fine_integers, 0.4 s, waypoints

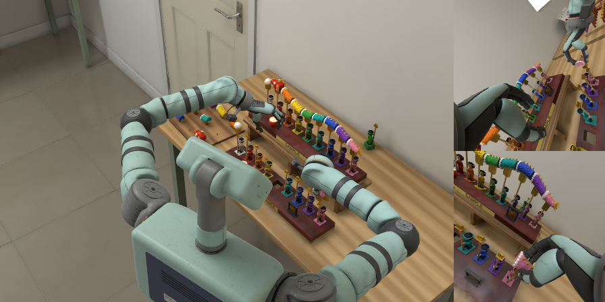R 532 -2 164, -1 25 -97, 95 -31 -9, 13, tips 13 26 104, 20 52 105, 5 52 105. L 598 232 263, 16 -18 -97, -64 73 -24, 43, tips 12 -11 104, 20 -67 105, 6 -67 105. Base. Camera -549 -496 1381, 58 46 -67, 61 -80 -2
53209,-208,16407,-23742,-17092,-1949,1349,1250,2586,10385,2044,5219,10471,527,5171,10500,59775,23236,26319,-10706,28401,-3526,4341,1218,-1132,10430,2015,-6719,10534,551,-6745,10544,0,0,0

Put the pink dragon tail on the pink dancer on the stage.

53302,-329,16014,-24456,-17143,-2608,0,1315,3504,10108,1988,4811,10400,505,4756,10349,59770,23261,26318,-10710,28401,-3526,4361,1226,-1117,10430,2011,-6677,10525,549,-6754,10542,-2,-20,0
